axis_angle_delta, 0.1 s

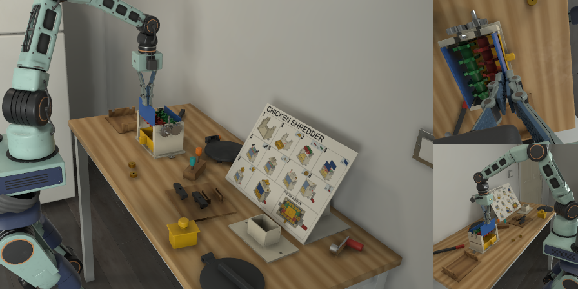R 475 173 197, -1 -1 -100, -100 0 1, 3. Base. Camera -181 -1383 827, 48 77 -43, 86 -50 7

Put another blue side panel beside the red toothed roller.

position: 0.0 0.0 -0.5; gripper: 0.0
base: 0.0 0.0 0.0
